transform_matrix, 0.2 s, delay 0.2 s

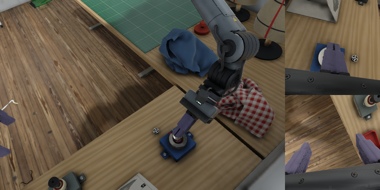R 535 -7 956, -1 23 -97, 95 31 7, 94. L 515 473 876, 49 -62 -61, -78 -62 0, 2. Base. Camera 772 414 1408, -60 -7 -79, 1 100 -10
right matrix: -0.321 0.947 -0.007 0.535 0.921 0.314 0.231 -0.007 0.221 0.067 -0.973 0.956; gripper: 0.094
left matrix: 0.382 -0.784 0.489 0.515 -0.477 -0.621 -0.622 0.473 0.792 0.005 -0.611 0.876; gripper: 0.002
base: 0.000 0.000 0.000

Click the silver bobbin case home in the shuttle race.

right matrix: -0.321 0.947 -0.008 0.535 0.921 0.314 0.231 -0.008 0.221 0.066 -0.973 0.955
left matrix: 0.363 -0.810 0.460 0.520 -0.499 -0.586 -0.638 0.475 0.787 0.002 -0.617 0.869; gripper: 0.000
